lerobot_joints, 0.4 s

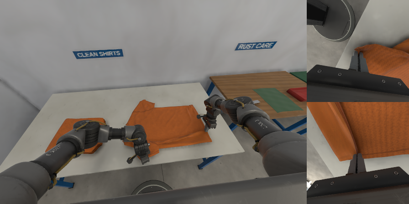R joints 64 28 -122 33 -58 24 -164, 495 -472 33, -24 0 -97, 97 -3 -24, 2. L joints 53 5 -105 86 -69 -35 97, 345 35 27, 1 0 -100, 95 30 1, 3. Torso joints 932. Base. Head -6 48. Camera 129 -8 827, 67 -7 -74, -10 -99 0
{"right_j1.pos": 64.3, "right_j2.pos": 28.4, "right_j3.pos": -122.1, "right_j4.pos": 33.3, "right_j5.pos": -58.3, "right_j6.pos": 23.9, "right_j7.pos": -163.6, "right_grip.pos": 2, "left_j1.pos": 53.3, "left_j2.pos": 4.6, "left_j3.pos": -104.8, "left_j4.pos": 85.8, "left_j5.pos": -69.0, "left_j6.pos": -35.4, "left_j7.pos": 97.2, "left_grip.pos": 3, "t1.pos": 932.4, "forward.pos": 0.0, "left.pos": 0.0, "turn_left.pos": 0.0, "pan.pos": -5.9, "tilt.pos": 48.0}

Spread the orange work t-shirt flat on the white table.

{"right_j1.pos": 64.2, "right_j2.pos": 28.2, "right_j3.pos": -122.3, "right_j4.pos": 33.0, "right_j5.pos": -58.2, "right_j6.pos": 24.2, "right_j7.pos": -163.7, "right_grip.pos": 0, "left_j1.pos": 58.7, "left_j2.pos": 4.2, "left_j3.pos": -107.2, "left_j4.pos": 95.4, "left_j5.pos": -73.6, "left_j6.pos": -32.7, "left_j7.pos": 108.2, "left_grip.pos": 2, "t1.pos": 932.8, "forward.pos": 0.0, "left.pos": 0.0, "turn_left.pos": 0.0, "pan.pos": -5.9, "tilt.pos": 47.9}
